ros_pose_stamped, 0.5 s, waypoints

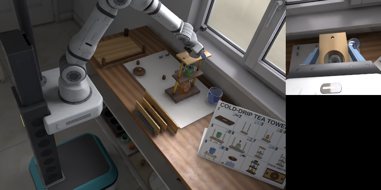R 696 -146 1067, 67 3 -74, 3 -100 -1, 87. Base. Camera -242 -906 1884, 44 54 -71, 84 -53 11
pose: {position: {x: 0.6963, y: -0.1462, z: 1.0669}, orientation: {x: -0.933, y: -0.012, z: -0.359, w: 0.010}}
gripper: {position: 0.0875}
base: {forward: 0.0000, left: 0.0000, turn_left: 0.000}

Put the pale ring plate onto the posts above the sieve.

pose: {position: {x: 0.6970, y: -0.1462, z: 1.0473}, orientation: {x: -0.933, y: -0.013, z: -0.359, w: 0.009}}
gripper: {position: 0.0776}
base: {forward: 0.0004, left: 0.0000, turn_left: 0.000}
